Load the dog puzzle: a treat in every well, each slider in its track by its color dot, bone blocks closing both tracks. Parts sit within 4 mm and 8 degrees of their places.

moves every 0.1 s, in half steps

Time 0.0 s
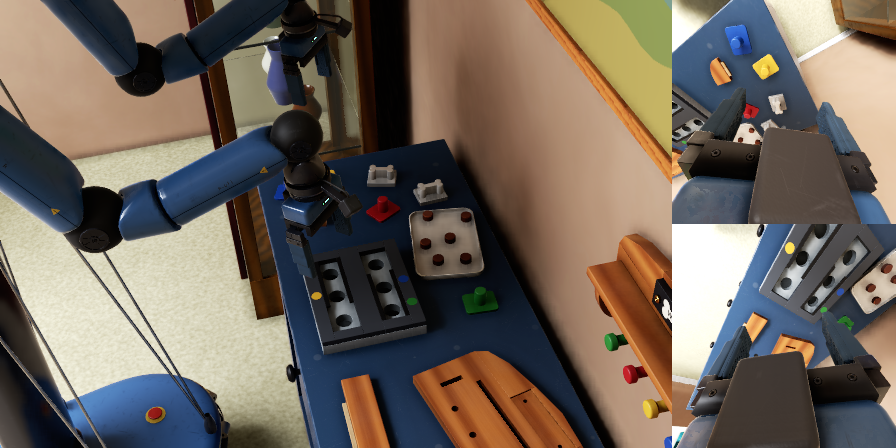C540 R478748524510600502555493583094e396713508 L469749645507600502546495588094e393717619

R500502500500500500460 L500502500500500500460
R506498504499498498460 L501498493499500498460
R517492510496496495460 L505492482499498498460
R526486515491492491460 L512484468495496494460
R534482518488486483460 L522474455490492483463
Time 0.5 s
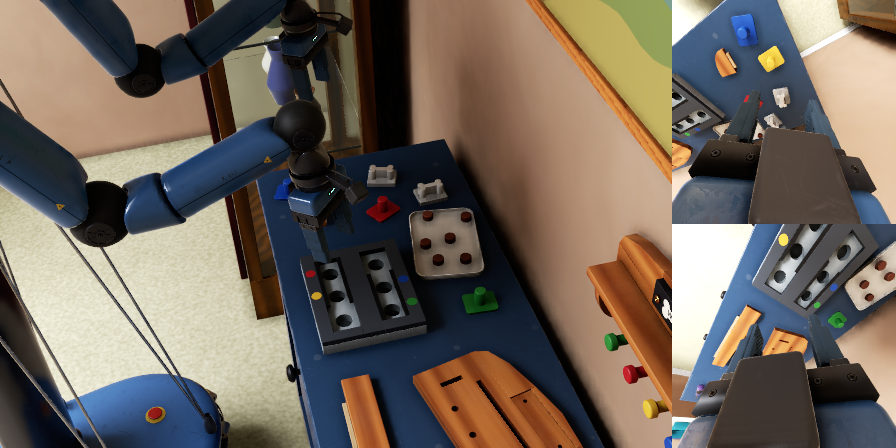C540 R482746527515599498550494586054e398712510 L471745640511599500544496590052e393717618

R539480520485482476471 L525468447488490477500
R539478520482482475500 L523466444484488474500
R538478520484482474500 L523466444483488472500
R538476522485480472500 L524468446486488473500
R540476521485480472500 L526466445488488473500
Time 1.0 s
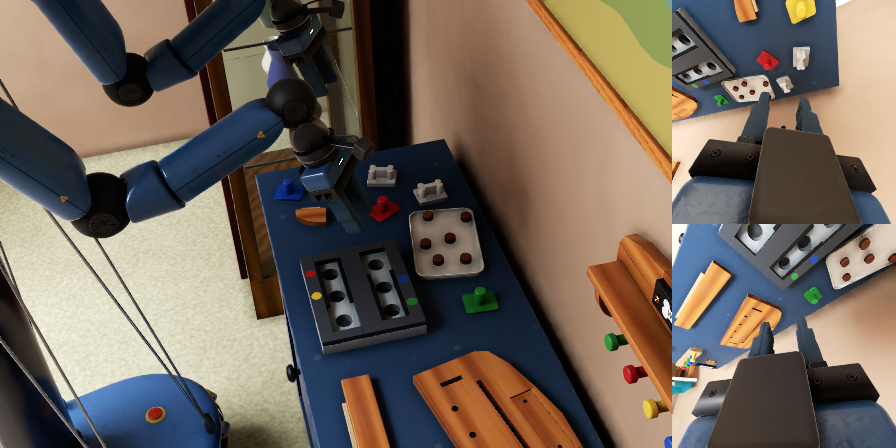C540 R493739533540591489532498595032e397711515 L478735625536593490533498595037e388720615

R542478521487482471500 L526466445487488471500
R540478521490482472500 L525466447488490473500
R536478521491484475500 L522468451492492477500
R530482519494488481500 L518474461495494483500
R525486517497492488500 L510486474496496491500
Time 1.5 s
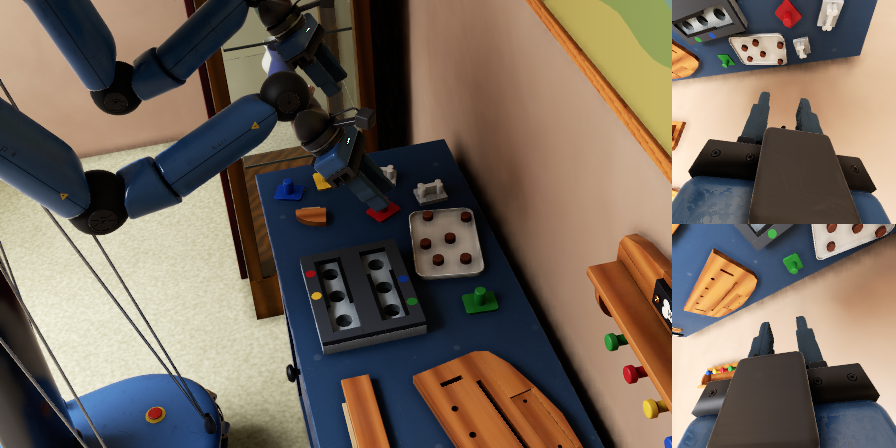C540 R503733538560579488518500598032e396712517 L484727612555582486524500597037e383721611

R517492510499498494500 L504494485
R506498504 L502500495
R501502502
hold
hold
L500502500
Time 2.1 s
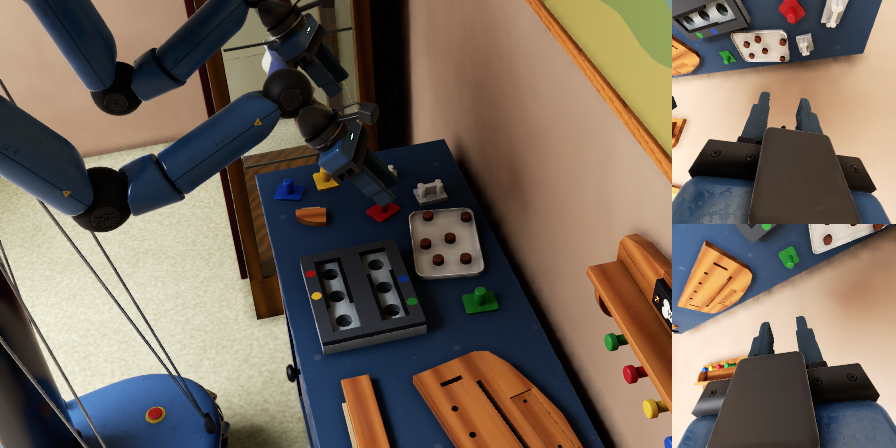C540 R504732539562578489518500598032e397711518 L484726611556582486524500597037e383721610

hold
R499504498 L500504500
hold
hold
R500502500 L500502500
B502499505
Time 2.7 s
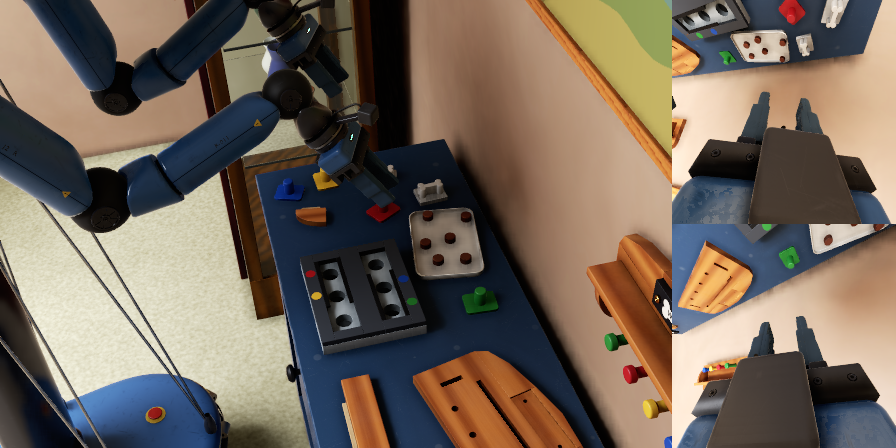C540 R504732539562578489518500598032e397711517 L484726611556582486524500597037e383721610

B509495519
B517491537
B523488552
B527486559
B528486560
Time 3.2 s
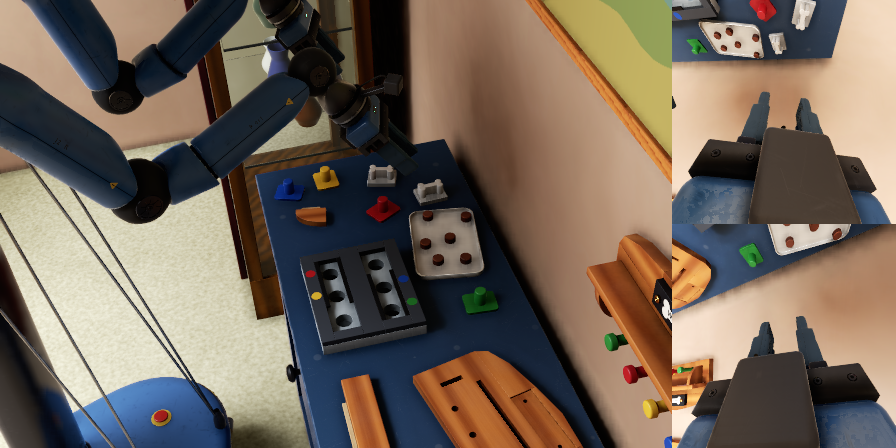C540 R516732562563578499501500600032e411711521 L484726629557582496507500600037e384721611

B525487554
B518491542
B510495525
hold
hold
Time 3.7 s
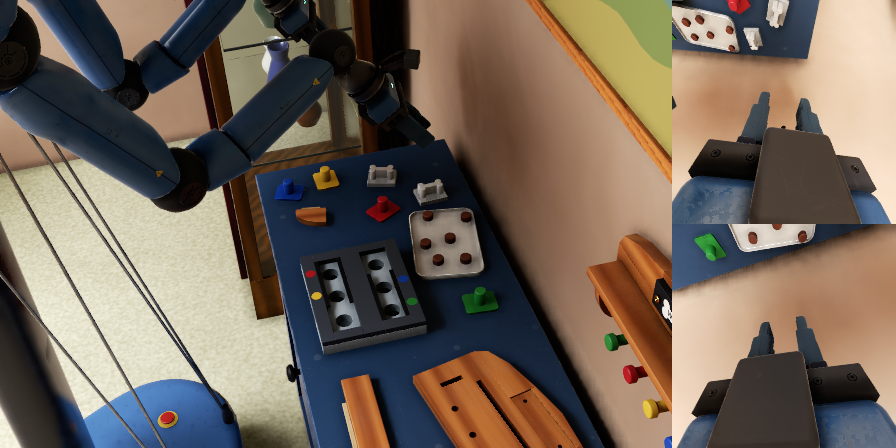C540 R521732578562578506490500600032e423711527 L482727641557582502496500600037e385721613

hold
hold
hold
hold
hold
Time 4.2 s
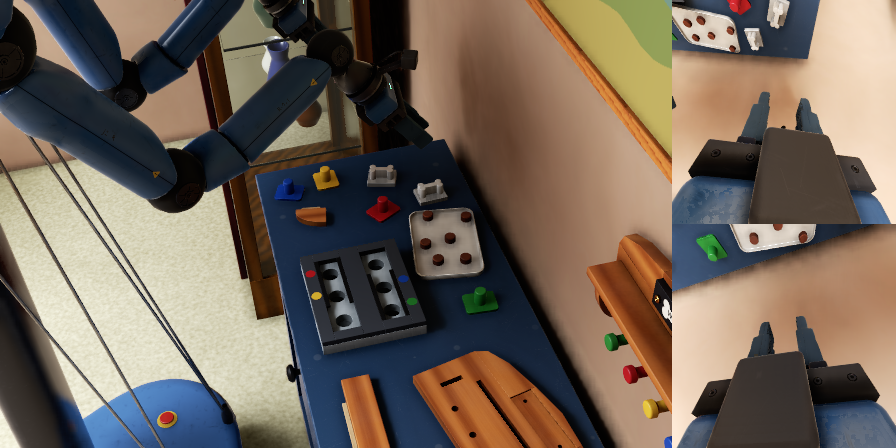C540 R521732577562578506490500600032e423711527 L482726641557582502496500600037e384721612

hold
hold
hold
R500506500 L500506500
R502516499e503512503 L502516499e505512502
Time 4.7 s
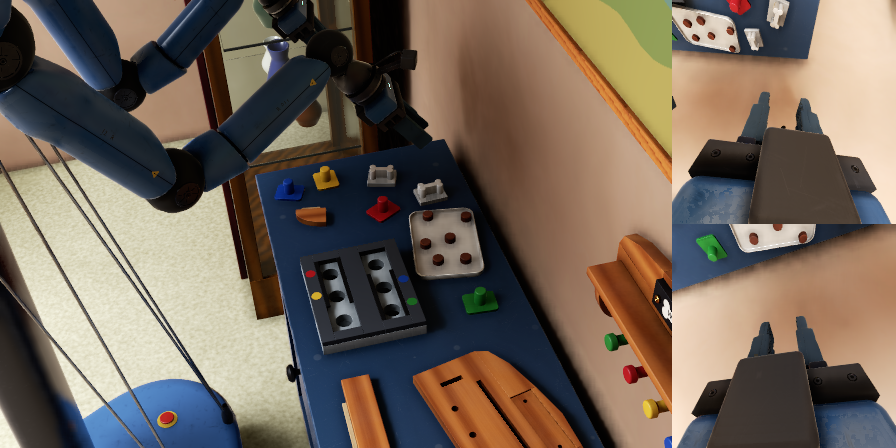C540 R520733577563578506490500600032e423711527 L481727641557582502496500600037e384721612

R500530500e503526503 L500528500e508526503
R500538500e503536503 L500538500e508536503
R500544500e503538501 L500546500e505538502
R500554500e500540500 L500554500e500540500
R500550500e501538502 L500550500e503538501
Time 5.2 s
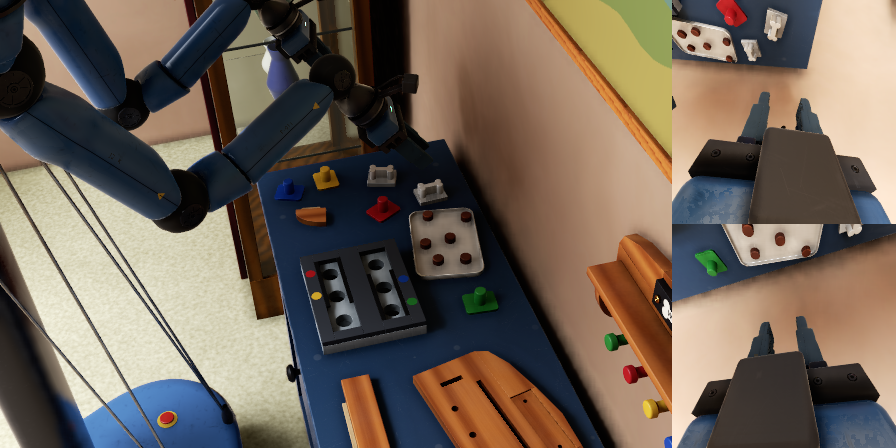C540 R520745577562578506490500600032e422721526 L481739641557582502496500600037e384731612

R500542500e503538501 L500542500e505538502
R500540500e503538503 L500540500e508538503
R500544500e503538501 L500542500e506538504
R500540500e503538503 L500540500e508538503
R500540500e503538503 L500540500e508538503
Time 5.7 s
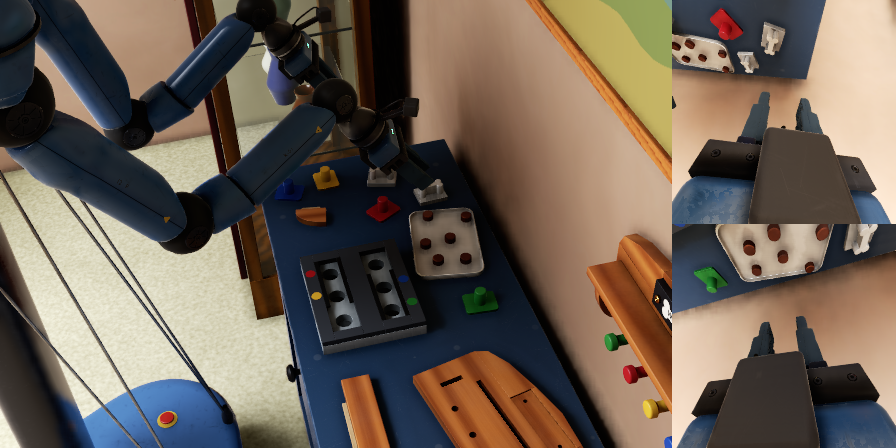C540 R520756577563578506490500600032e422732526 L481750641557582502496500600037e384742612

R500540500e503538503 L500540500e508538503
R500540500e503538503 L500540500e506538504
R500542500e503538503 L500542500e505538502
R500542500e503538501 L500542500e505538502
R500540500e503538503 L500540500e506538504
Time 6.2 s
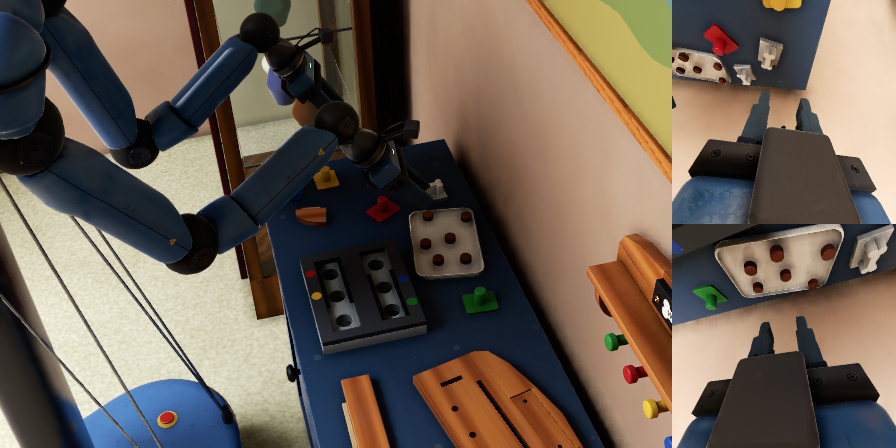C540 R520767577562578506490500600032e422743526 L481761641557582502496500600037e384753612

R500540500e503538503 L500540500e508538503
R500542500e503538501 L500542500e505538502
R500542500e503538501 L499542498e505538502
R500540500e503538503 L499540498e506538504
R500534500e503538503 L500534500e511538504
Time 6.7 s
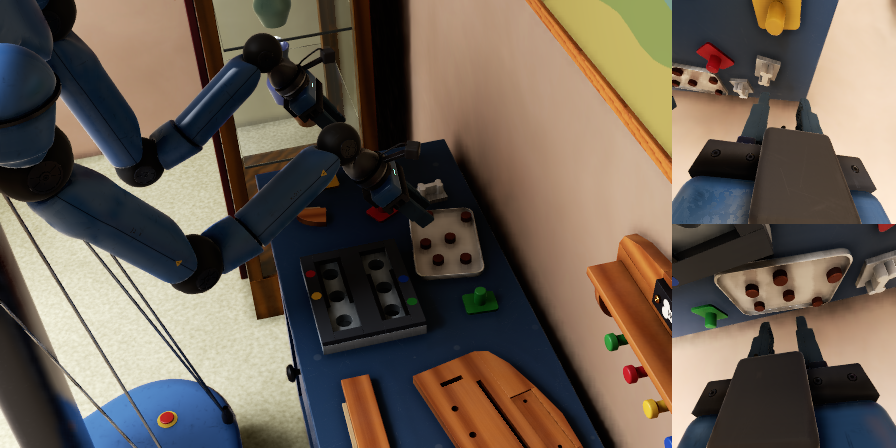C540 R520778577563578506490500600032e422754526 L481772640557582502496500600037e384765612

R498524501e504530505 L500524500e511530506
R498512501e503514503 L500512500e509514505
R500504500
L498504501
hold
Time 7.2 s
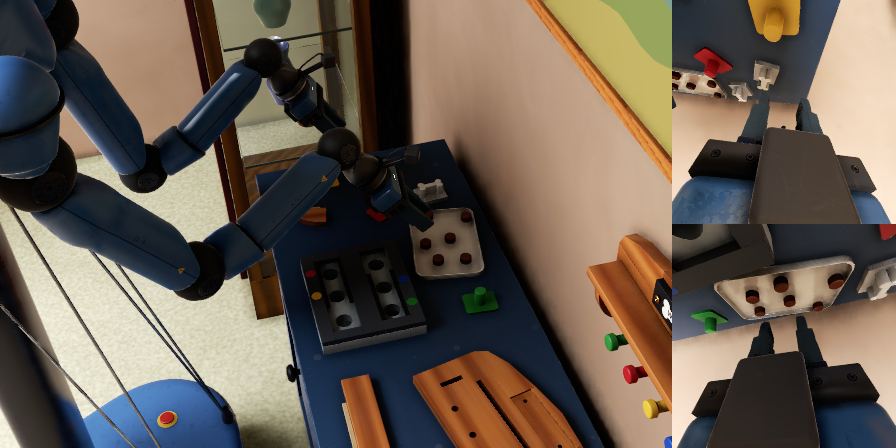C540 R520779577563578506490500600032e423759527 L481774641557582502496500600037e385769613

hold
R499518503500502500500
R500530504
R499530503500502500500
R499524503500502500500
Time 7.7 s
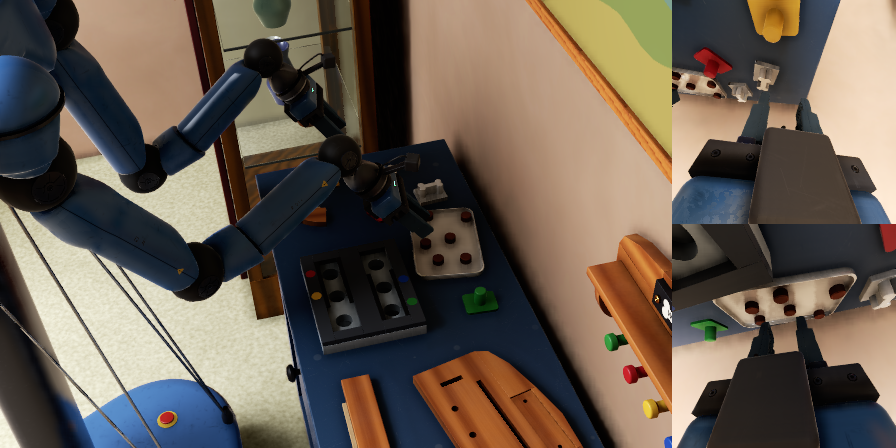C540 R520785578563578505492500600032e422759527 L481774641557582502496500600037e384769612

R499516503500502500500
hold
hold
hold
R504518500
R509532500
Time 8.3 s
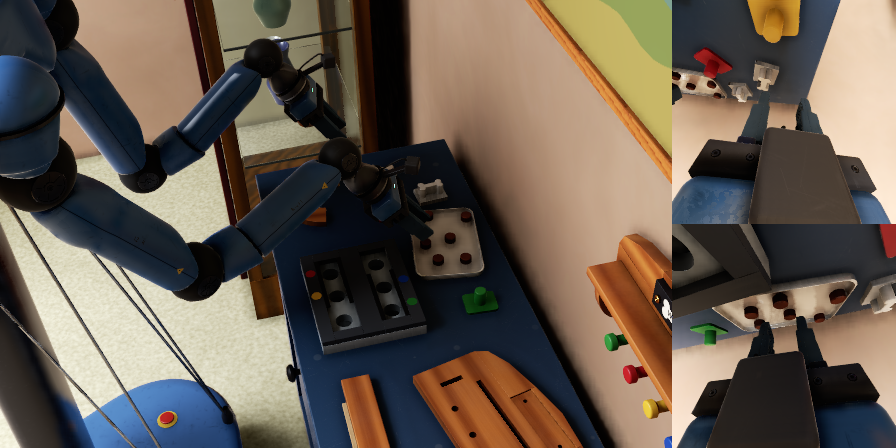C540 R521787578563578505492500600032e422759527 L481774641557582502496500600037e384769612

R509536500
R507532501
R502520499
hold
R500502500
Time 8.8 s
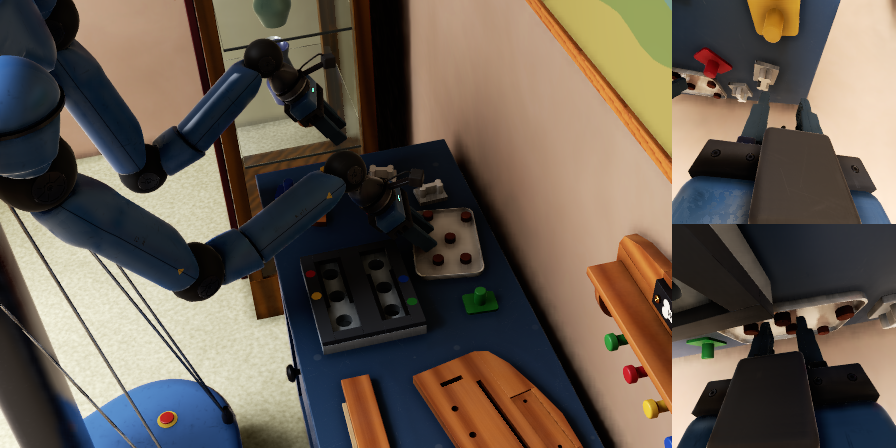C540 R522793578563578505493500600032e422759527 L481774641557582502496500600037e384769612

R500502500500500500486
hold
R500504500
hold
hold
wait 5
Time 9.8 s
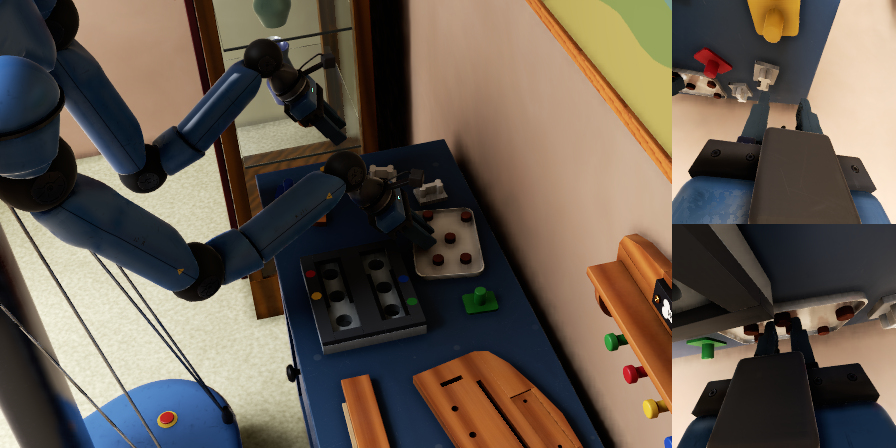C540 R522793578563578505493500600020e422759527 L481774641557582502496500600037e384769612

R500486500
R499468498
R490456487
R477454473
R459462448
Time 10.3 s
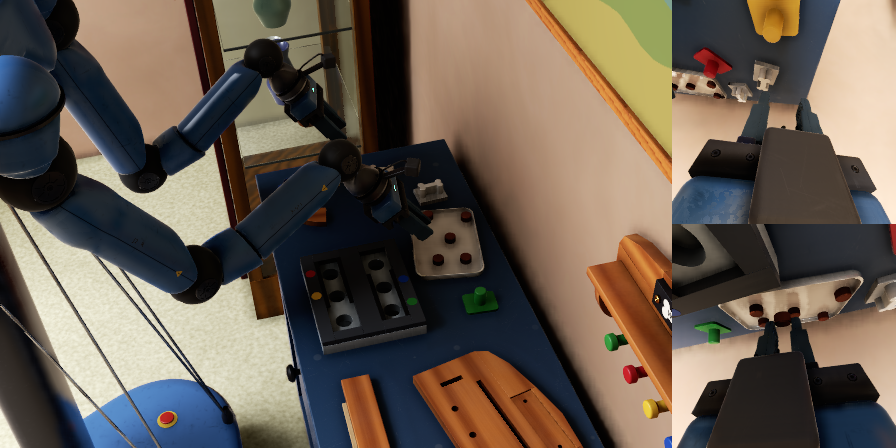C540 R519784575563578505492500600020e421760525 L481774641557582502496500600037e384769612

R444472429
R436486419
R433496418
R432502416
R434504416
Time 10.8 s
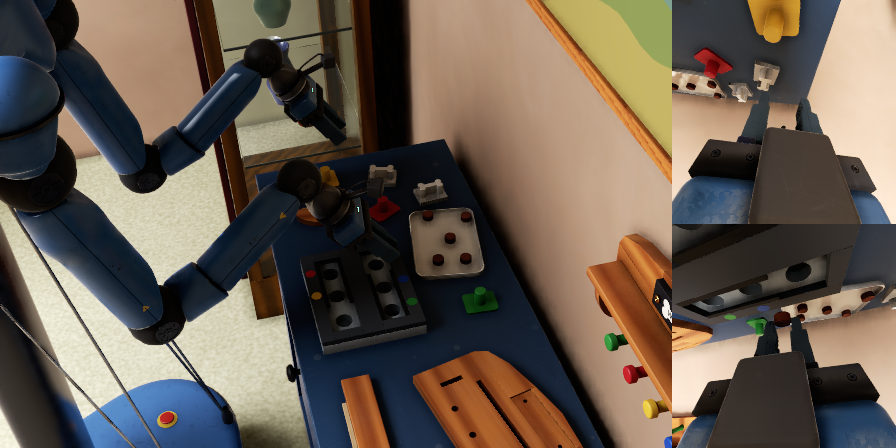C540 R502779554563578505492500600020e405769511 L481774641557582502496500600037e384769612

R434506416
R435508417
R440510424
R446512432
R461512452
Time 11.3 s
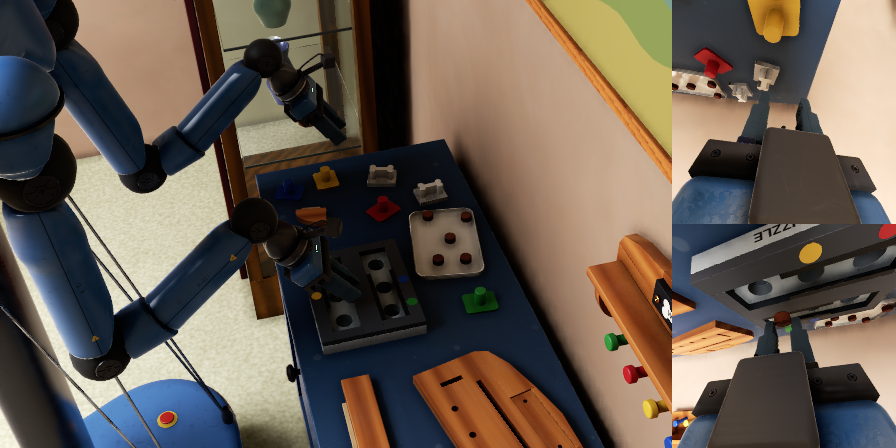C540 R485781532563578505492500600020e384772497 L481774641557582502496500600037e384769613

R478510470
R491508489
R497506497500502500500
hold
hold
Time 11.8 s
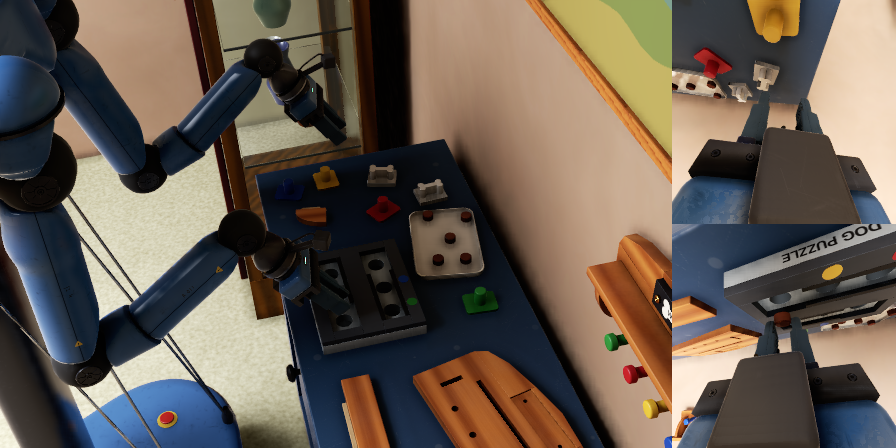C540 R482782528563578505493500600020e379772495 L481774641557582502496500600037e384769612

R504518500
R510534502
R507538501
R503534501498500501507
R500522500
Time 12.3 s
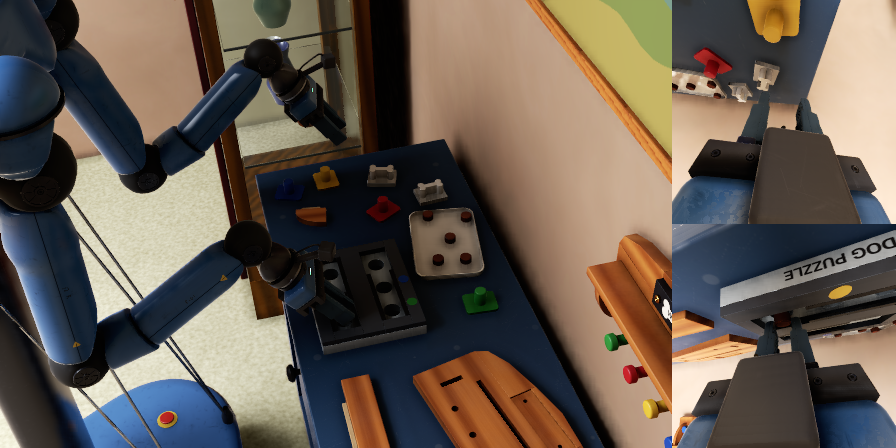C540 R484789529562578504493500600020e378771495 L481774641557582502496500600037e384769612

hold
hold
R500502500
hold
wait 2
R500488500500500500504
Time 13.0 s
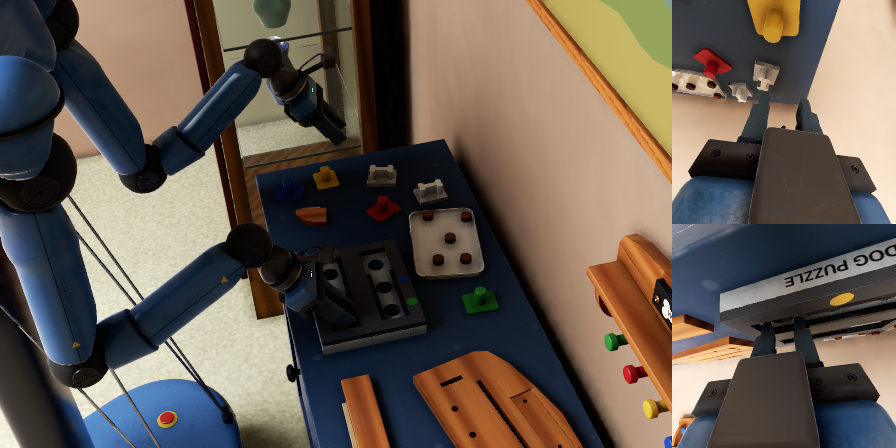C540 R484790529562578504493501600027e378771494 L481774641557582502496500600037e384769612

R503472503
R522464519
R540466537500498500500
R561478554500496500500
R576490567500494500500
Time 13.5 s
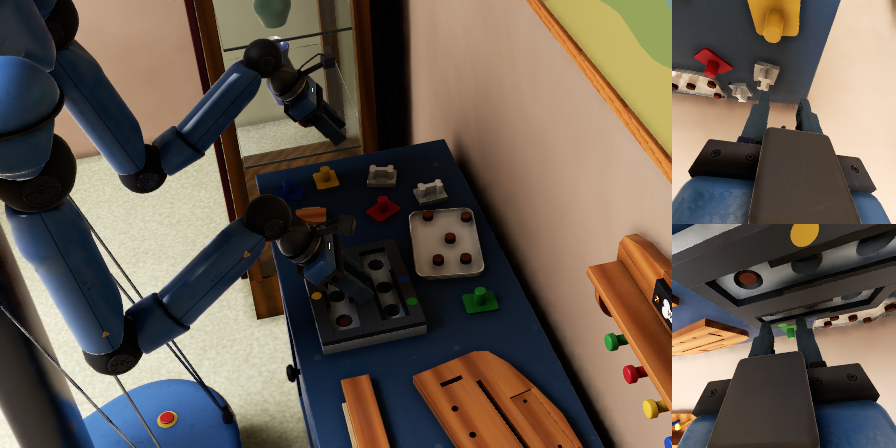C540 R494781538562578505491501600031e390772500 L481774641557582502496500600037e384769612

R581498573500492500500
R580502576502492499500
R579506574502492499500
R580512572500494500500
R574516568499494498500
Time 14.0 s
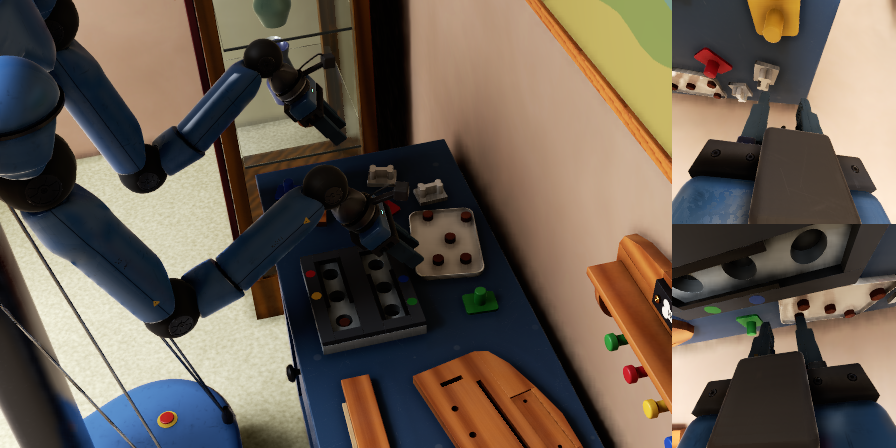C540 R516782558562578509485501599031e413766514 L481774641557582502496500600037e384769612

R564518561501494497500
R547518541502496499500
R528514523
R511510510
hold
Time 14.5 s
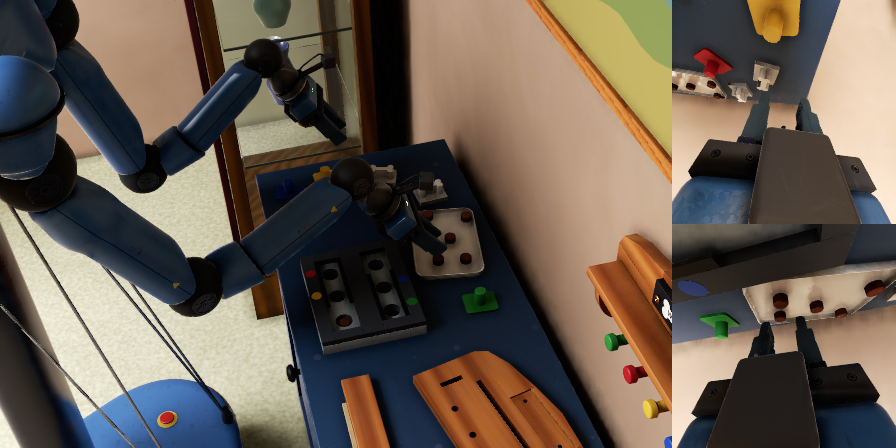C540 R525786567562578511483500598031e422761520 L481774641557582502496500600037e384769612

hold
R504516500
R512532501
R512536501
R507530501
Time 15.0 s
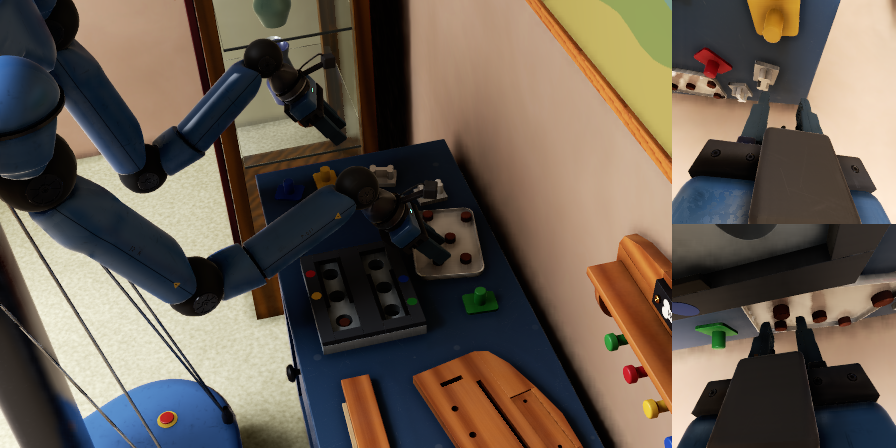C540 R527791567562578511482500598031e423761520 L481774641557582502496500600037e384769612

R502518499
hold
hold
R500502500500500500487
hold
hold
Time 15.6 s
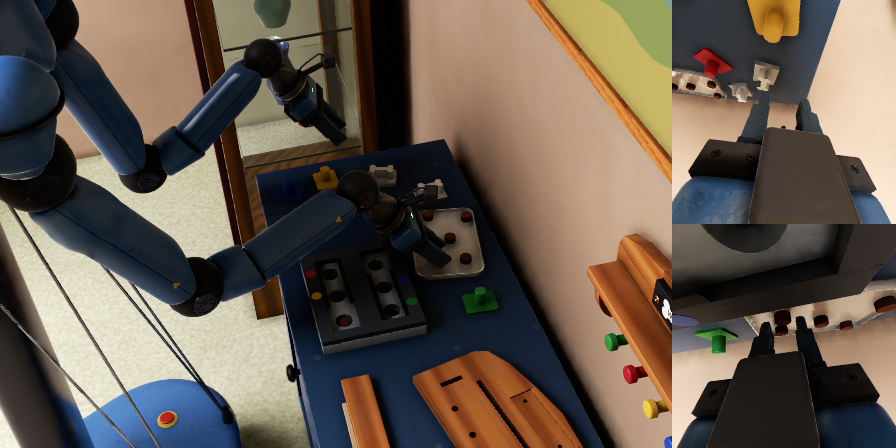C540 R527793567562578511482500598025e422761520 L481774641557582502496500600037e384769612

hold
hold
hold
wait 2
R500486500
R497468499
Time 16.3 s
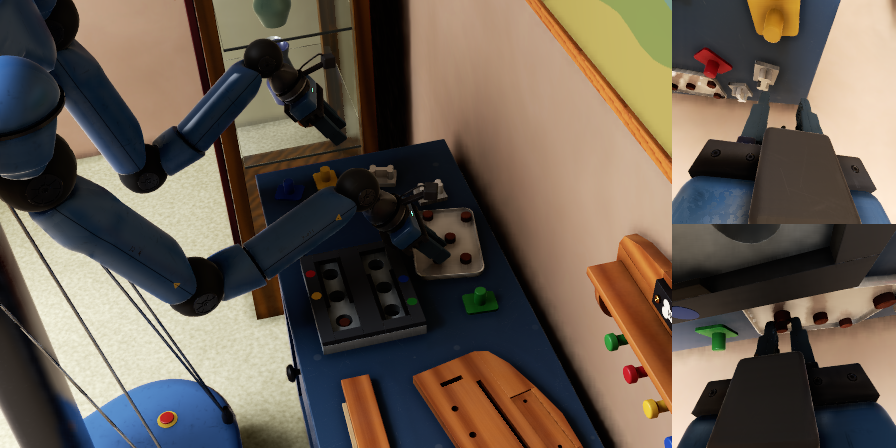C540 R527790567562578511482500598020e423761520 L481774641557582502496500600037e384769612

R484456494
R465452485
R439458470500498500500
R416472459
R405488453500498500500
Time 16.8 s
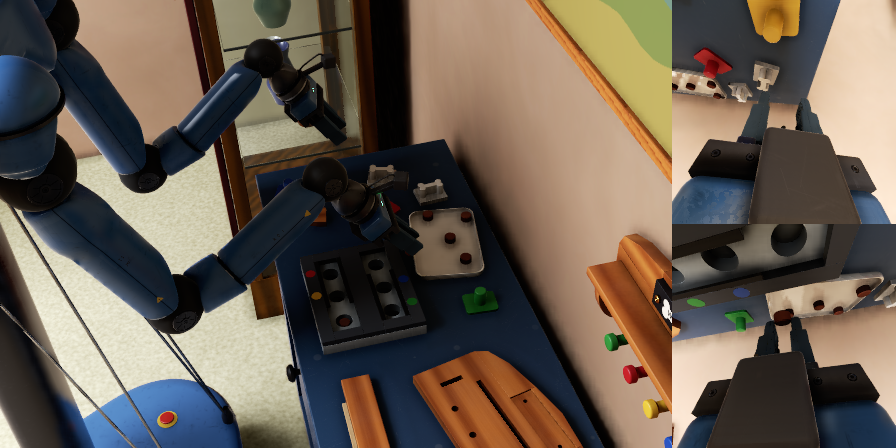C540 R512779559562577512481500598020e414765515 L481774641557582502496500600037e384769613

R402498452
R400504453500498500500
R403508454500496500500
R409512457
R419514461
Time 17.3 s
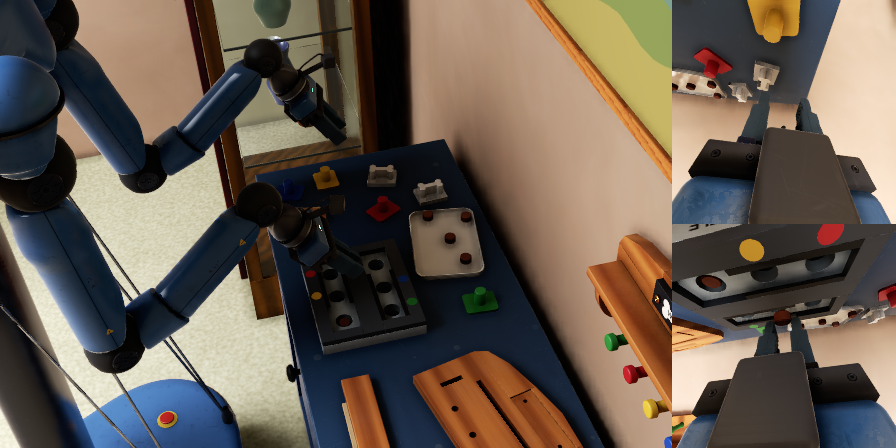C540 R486780547562577513479500598020e391772501 L481774641557582502496500600037e384769613

R443516471
R466514482
R486508493
R496506500
hold
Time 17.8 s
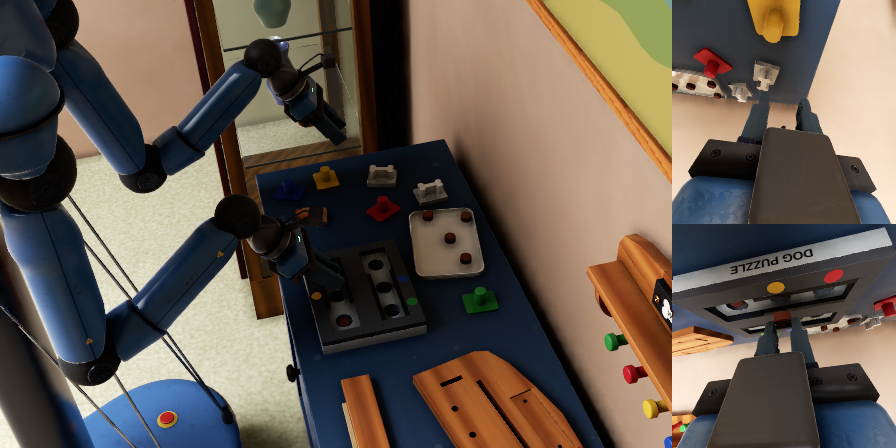C540 R479782543562577513479500598020e382772496 L481774641557582502496500600037e384769612

hold
R502510499
R504518500499500503500
R505530502
R505536502
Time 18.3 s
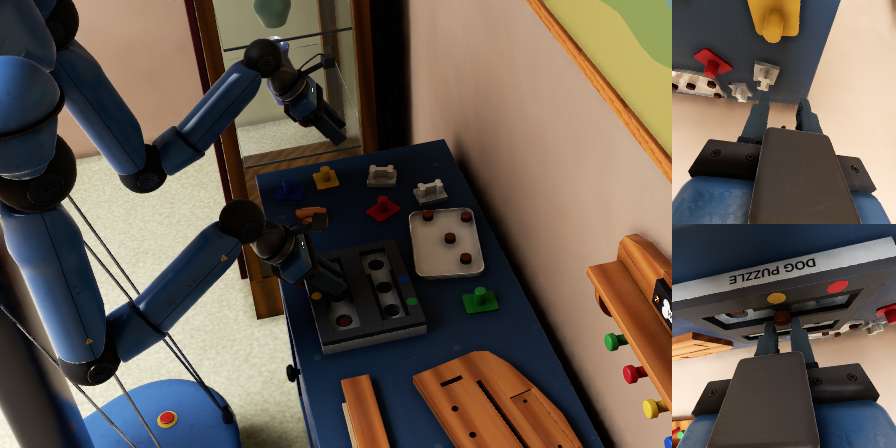C540 R480786544561578513479500598020e382772496 L481774641557582502496500600037e384769612

R503532501
R500520500500500500507
R500512500
hold
hold
hold
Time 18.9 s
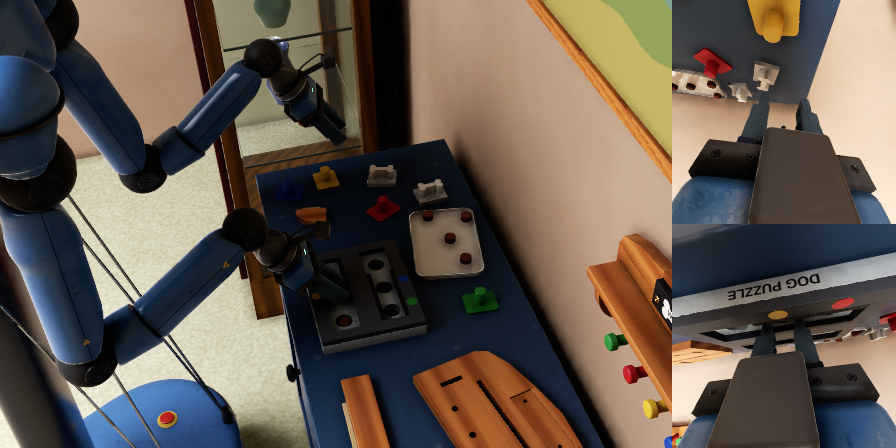C540 R480790544561578513479500598027e381772495 L481774641557582502496500600037e384769612

hold
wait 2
R500488500500500500505
R503474503
R519466513
R536466528
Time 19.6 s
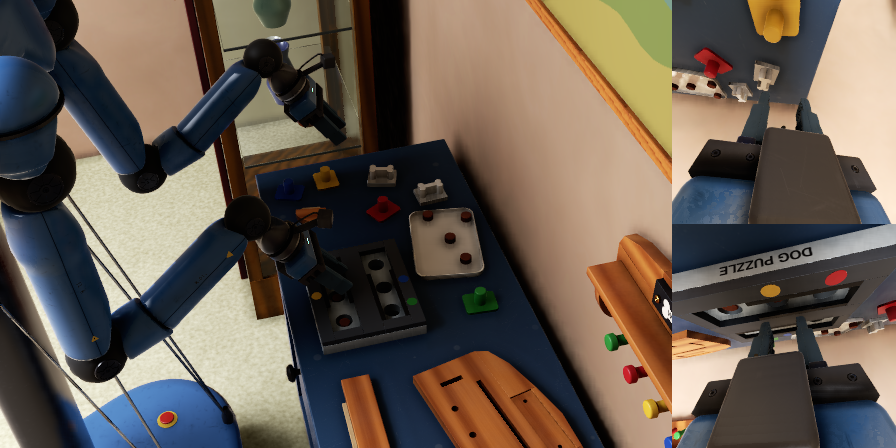C540 R483784546561578513479500598032e384772497 L481774641557582502496500600037e384769612

R559476544
R577488555
R584496561500502500500
R584502561
R584504561
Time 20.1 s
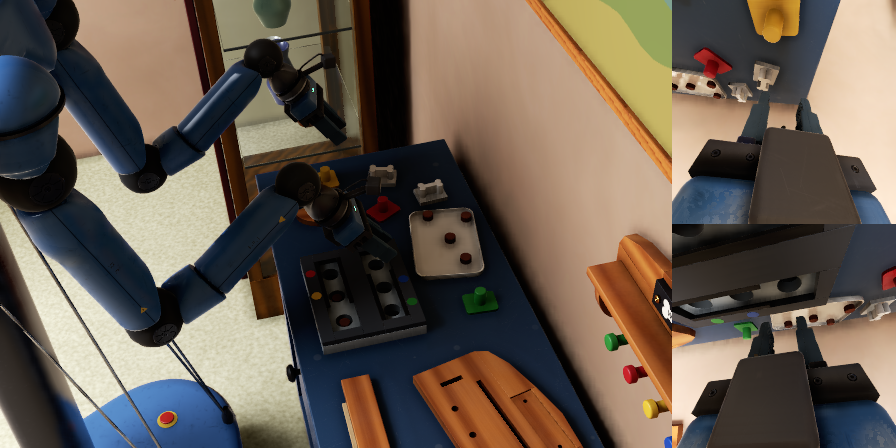C540 R505781561561578512480500598032e405769511 L481774641557582502496500600037e384769612

R583506559501502497500
R584508561
R581512560500502500500
R575516554
R565518548
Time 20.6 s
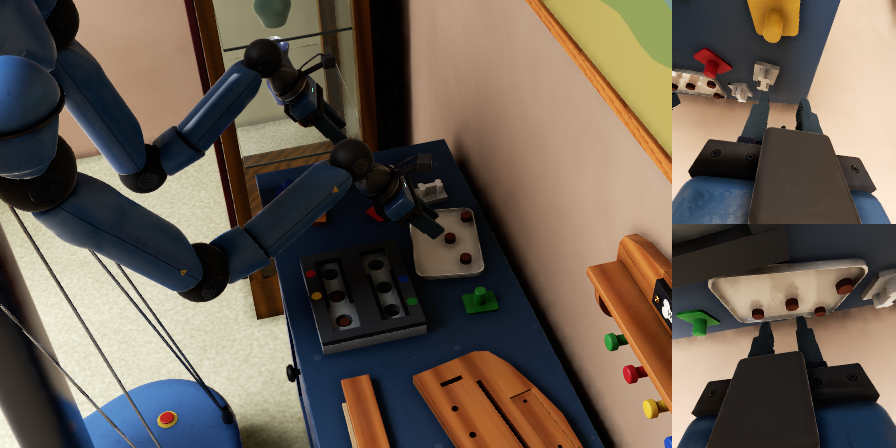C540 R526784577561578511482501598032e425758525 L481774641557582502496500600037e384769612

R546518534
R526514519
R510510509
hold
hold
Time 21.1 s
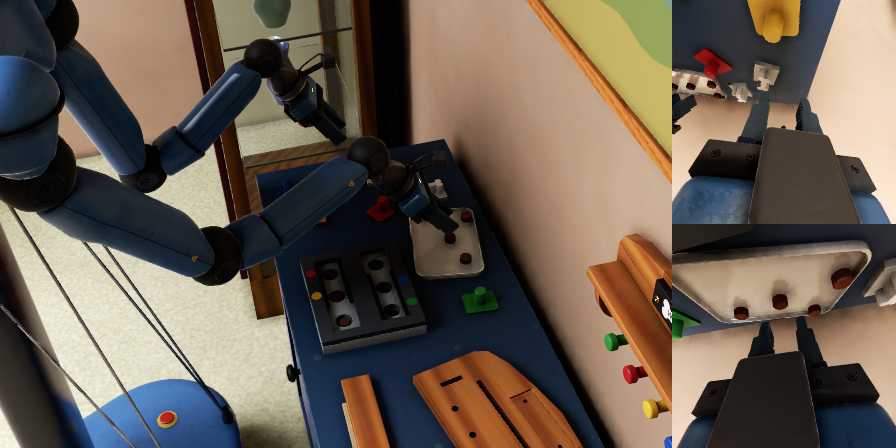C540 R532786581561578511482501598032e430753529 L481774641557582502496500600037e384769612

R506516499502500499500
R512532501502502499500
R512534501
R507528501
R502518499
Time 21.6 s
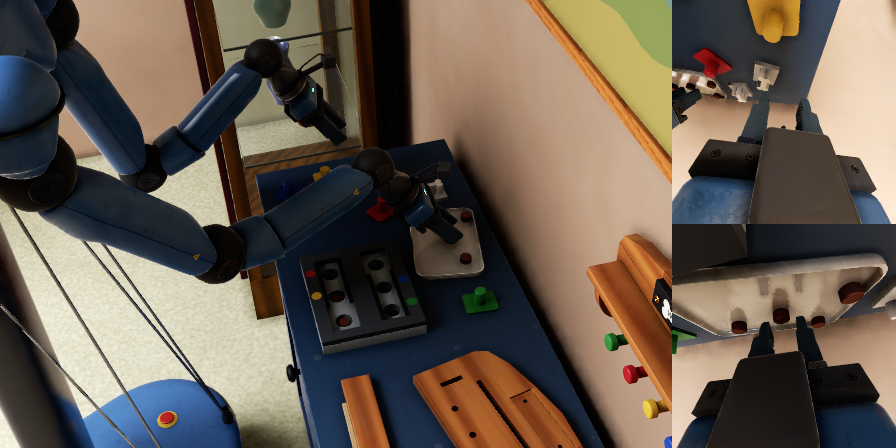C540 R534793582562578511483500598032e431752530 L481774641557582502496500600037e384769612

hold
hold
R500502500500500500486
hold
hold
hold
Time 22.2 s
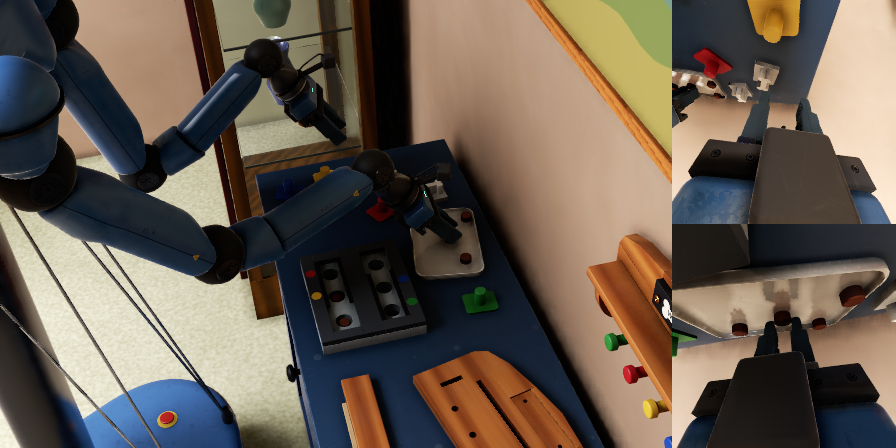C540 R534793582562578511483500598020e431753530 L481774641557582502496500600037e384769612

hold
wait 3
R500488500
R497470499
R487458495
R468454488
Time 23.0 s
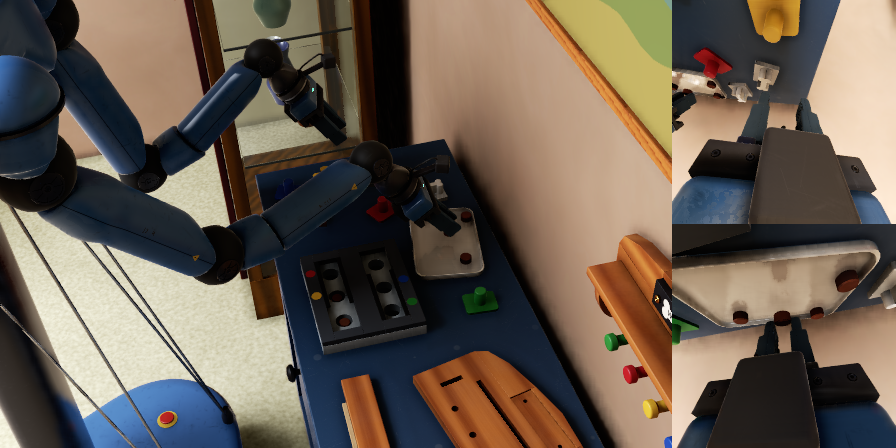C540 R532787581562578511483500598020e431753529 L481774641557582502496500600037e384769612

R441460476
R419472466500498500500
R407484463
R401494461500498500500
R403502460
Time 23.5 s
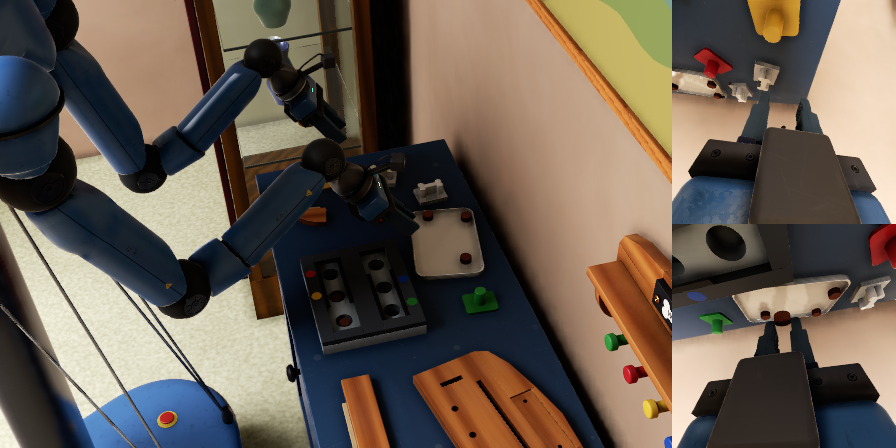C540 R511779572562578512481499598020e415764520 L481774641557582502496500600037e384769613

R403506460500498500500
R401508461
R401510461498498501500
R411512463
R423514469
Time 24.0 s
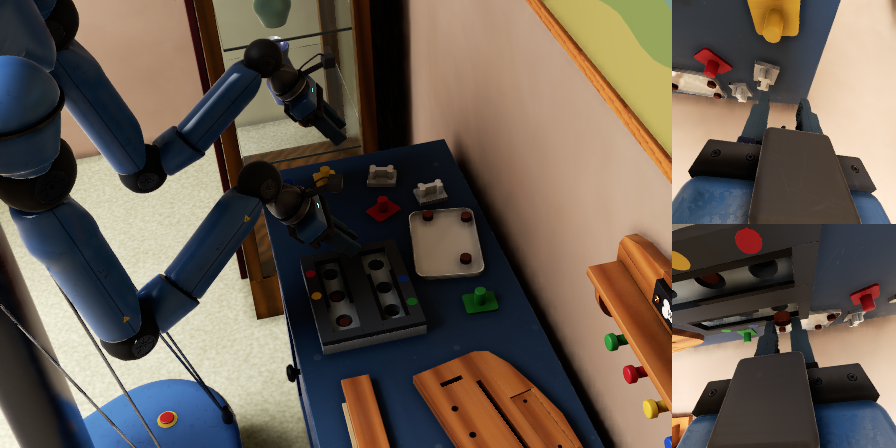C540 R485780561562578513479500598020e394771506 L481774641557582502496500600037e384769613

R445514479500500500500
R467512486
R486508493
hold
hold
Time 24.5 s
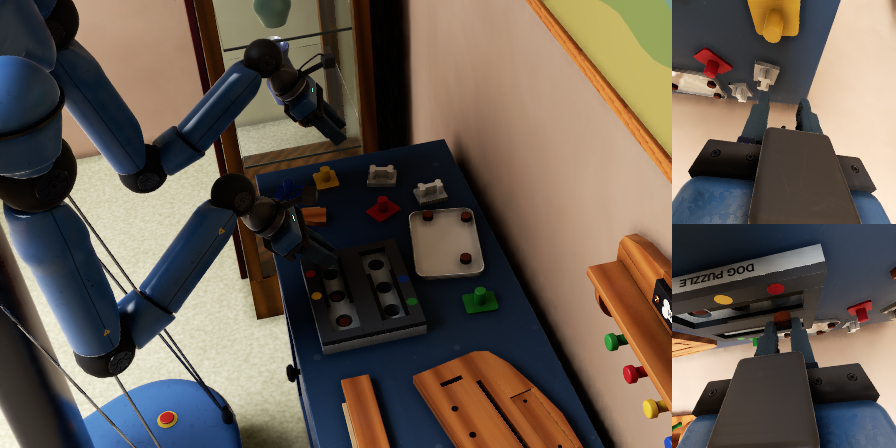C540 R476782558562577513479500598020e387772499 L481774641557582502496500600037e384769612

hold
hold
R503518501
R505534502
R505538502
R503534501500500500507
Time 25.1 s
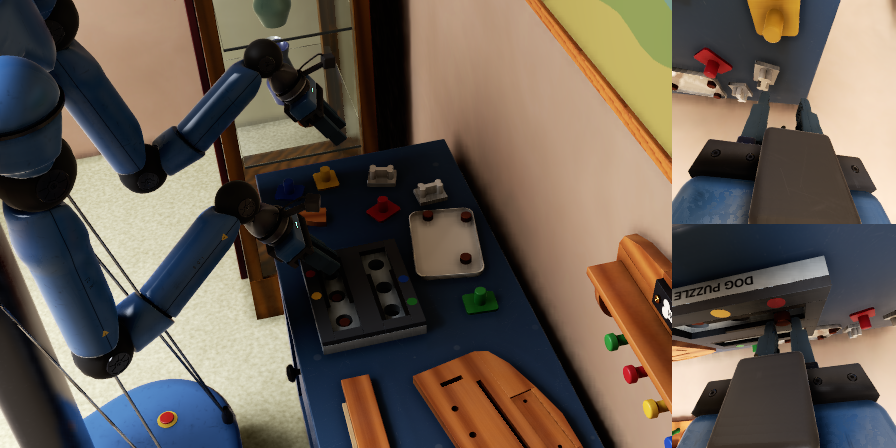C540 R477787558562578513479500598020e386772499 L481774641557582502496500600037e384769612

R502522499
hold
hold
hold
hold
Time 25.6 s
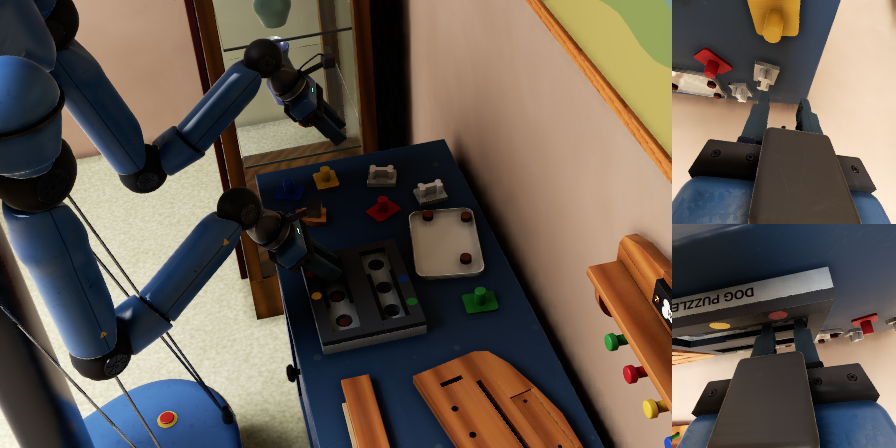C540 R477790558562578513479500598027e386772498 L481774641557582502496500600037e384769612

hold
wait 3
R500488500
R503474501500500500505
R519468504
R543468507
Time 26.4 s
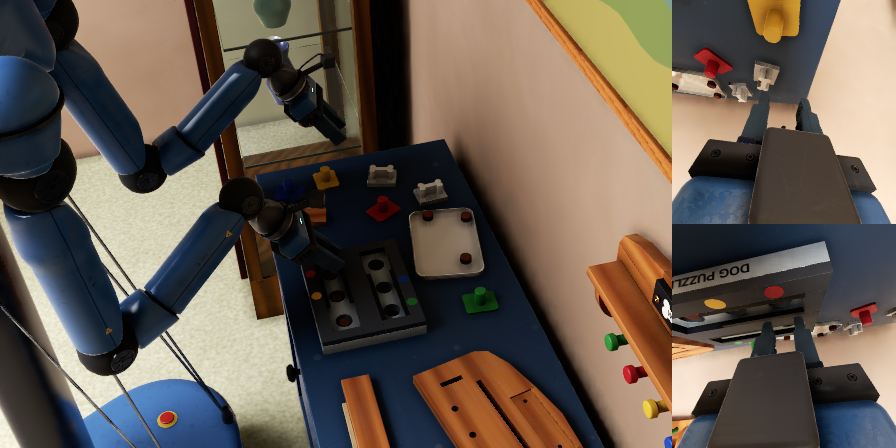C540 R480784559562577513479500598027e388772500 L481774641557582502496500600037e384769612

R569476508498504501500
R589486513500506500500
R599494515500508500500
R600500513500508500500
R600504513500508500500
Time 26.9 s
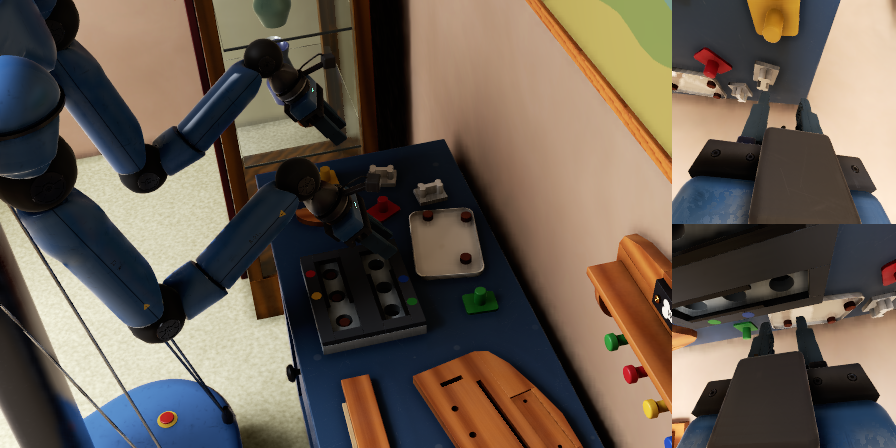C540 R505781562562578509486500599032e406768513 L481774641557582502496500600037e384769612

R600506513500508500500
R601508514500506500500
R599512515501506497500
R589516513501506497500
R575518510500504500500
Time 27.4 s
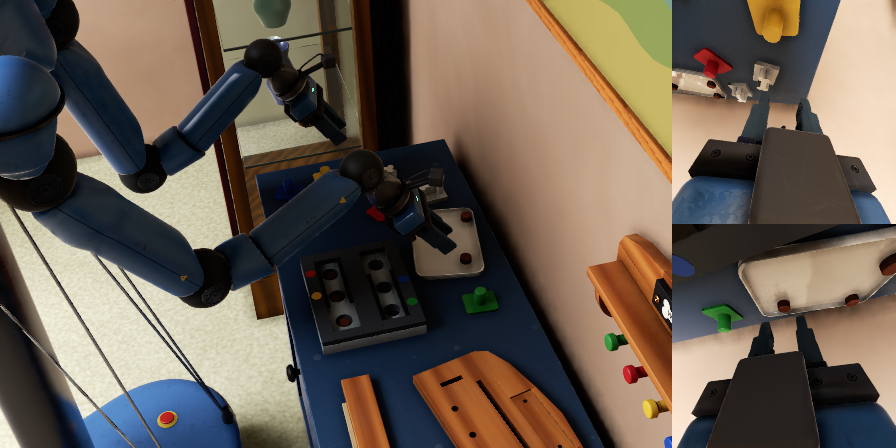C540 R532784566562578505492500600032e426758522 L481774641557582502496500600037e384769612

R552516508500502500500
R528512505
R512508503
hold
hold
hold
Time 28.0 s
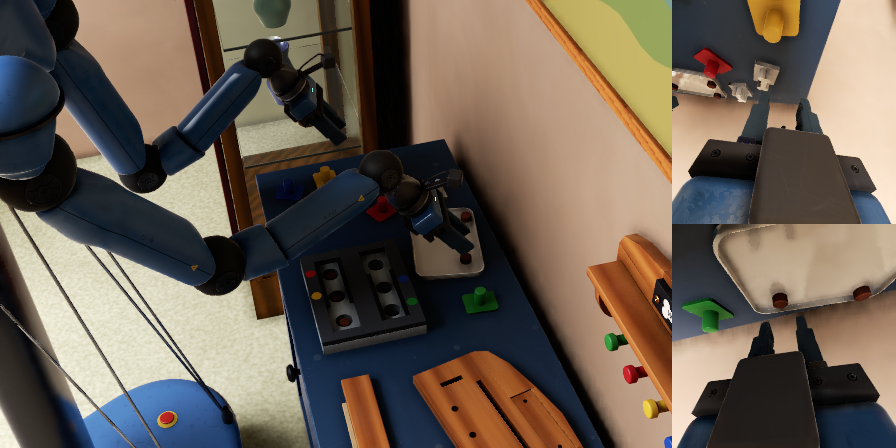C540 R538785567562578505492500600032e432754525 L481774641557582502496500600037e384769612

hold
hold
R501504502
hold
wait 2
R504516500
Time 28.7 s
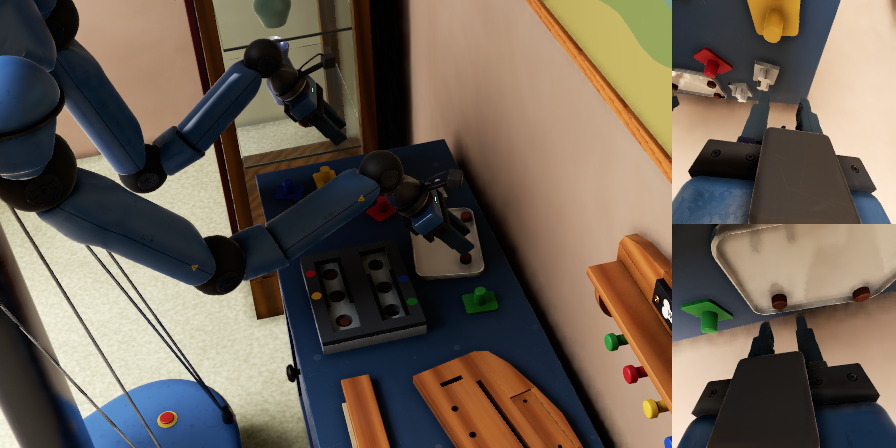C540 R538786567563578505492500600032e432754525 L481774641557582502496500600037e384769612

R511530500500502500500
R511534500
R506530499
R504518498
hold
